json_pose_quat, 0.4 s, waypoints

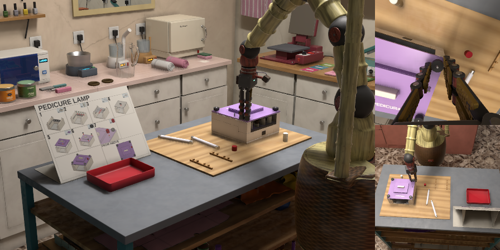R 574 -170 139, 2 0 -100, -22 98 -1, 25. Base. Camera -692 1732 844, 61 -73 -31, -77 -64 0
{"arm": {"position": [0.574, -0.170, 0.139], "rotation": [0.011, -0.109, 0.994, -0.002], "gripper": 0.025}, "base": [0.000, 0.000, 0.000]}

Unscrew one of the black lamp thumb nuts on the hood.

{"arm": {"position": [0.570, -0.170, 0.138], "rotation": [0.003, -0.563, 0.826, -0.006], "gripper": 0.018}}
